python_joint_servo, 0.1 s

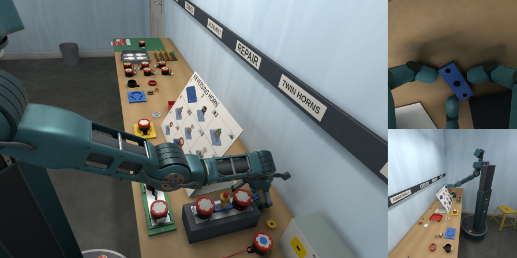R joints -45 50 36 31 -60 126, 463 459 -2, 0 0 -100, -1 -100 0, 44, tips 0 -30 136, 26 15 136, -26 15 136. Torso joints 654. Base. Camera 484 -122 685, -33 72 -60, 88 47 8
arm.servo_j([-0.794, 0.880, 0.634, 0.544, -1.042, 2.204])
arm.gripper.move(0.044)
arm.move_thumb(0.000, -0.030, 0.136)
arm.move_index(0.026, 0.015, 0.136)
arm.move_middle(-0.026, 0.015, 0.136)
torso.move(0.654)
base.move(0.000, 0.000, 0.000)

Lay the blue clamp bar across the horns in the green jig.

arm.servo_j([-0.794, 0.884, 0.617, 0.548, -1.030, 2.196])
arm.move_thumb(0.000, -0.029, 0.136)
arm.move_index(0.025, 0.015, 0.136)
arm.move_middle(-0.026, 0.015, 0.137)
